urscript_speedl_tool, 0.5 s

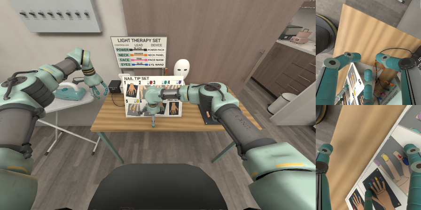R -29 582 477, -1 97 22, -1 -22 97, 142, tips 0 -83 147, 71 41 147, -71 41 147. L -376 440 534, -1 100 0, -79 -1 61, 35, tips 0 26 147, 22 -13 147, -22 -13 147. Base. Head 0 45. Camera 1487, 0 71 70, 100 0 0

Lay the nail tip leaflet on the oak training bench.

speedl(in_tool([0.000, 0.023, 0.009, -0.03, -0.01, 0.00]), a=5) # right
rq_move(0) # right
set_thumb([0.000, 0.000, 0.000]) # right
set_index([0.000, 0.000, 0.000]) # right
set_middle([0.000, 0.000, 0.000]) # right
speedl(in_tool([0.000, 0.000, -0.001, 0.00, 0.00, 0.00]), a=5) # left
rq_move(192) # left
set_thumb([0.000, 0.000, 0.000]) # left
set_index([0.000, 0.000, 0.000]) # left
set_middle([0.000, 0.000, 0.000]) # left
set_base([0.000, 0.000, 0.000])
set_head([0.00, 0.00])
